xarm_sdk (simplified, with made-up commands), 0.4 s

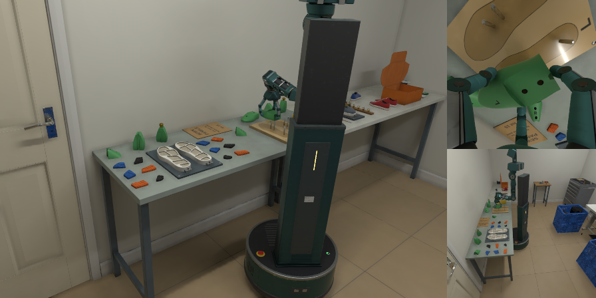R 343 129 110, 1 1 -100, -86 51 0, 94, tips 0 -56 153, 54 31 153, -40 23 152. Base. Camera -1615 519 776, 91 -6 -42, -5 -100 3
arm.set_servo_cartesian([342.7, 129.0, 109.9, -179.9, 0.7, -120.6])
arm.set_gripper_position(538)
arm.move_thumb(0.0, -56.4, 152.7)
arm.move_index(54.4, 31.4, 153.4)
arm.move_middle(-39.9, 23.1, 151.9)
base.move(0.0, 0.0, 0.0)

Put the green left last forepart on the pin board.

arm.set_servo_cartesian([342.4, 127.0, 100.8, -179.4, 0.9, -120.1])
arm.set_gripper_position(452)
arm.move_thumb(-1.0, -38.6, 150.8)
arm.move_index(44.3, 22.4, 153.4)
arm.move_middle(-24.0, 3.1, 145.9)
